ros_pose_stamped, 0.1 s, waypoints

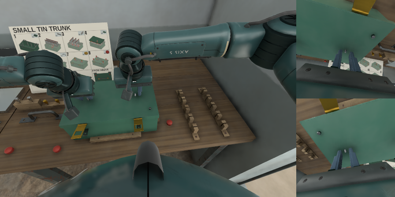R 456 49 933, 26 4 -97, -12 99 0, 22. L 431 224 936, 46 6 -89, -13 99 0, 22. Base. Head 0 48. Camera 109 0 1286, 67 0 -74, 0 -100 0
right_pose: {position: {x: 0.4557, y: 0.0491, z: 0.9328}, orientation: {x: -0.061, y: 0.989, z: 0.010, w: 0.131}}
right_gripper: {position: 0.0220}
left_pose: {position: {x: 0.4307, y: 0.2238, z: 0.9364}, orientation: {x: -0.061, y: 0.969, z: 0.017, w: 0.237}}
left_gripper: {position: 0.0220}
base: {forward: 0.0000, left: 0.0000, turn_left: 0.000}
head: {pan: 0.000, tilt: 0.840}

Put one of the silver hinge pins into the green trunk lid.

right_pose: {position: {x: 0.4523, y: 0.0478, z: 0.9445}, orientation: {x: -0.063, y: 0.988, z: 0.009, w: 0.138}}
left_pose: {position: {x: 0.4302, y: 0.2452, z: 0.9518}, orientation: {x: -0.063, y: 0.969, z: 0.017, w: 0.238}}
left_gripper: {position: 0.0273}
base: {forward: -0.0003, left: 0.0000, turn_left: 0.000}
head: {pan: 0.001, tilt: 0.839}
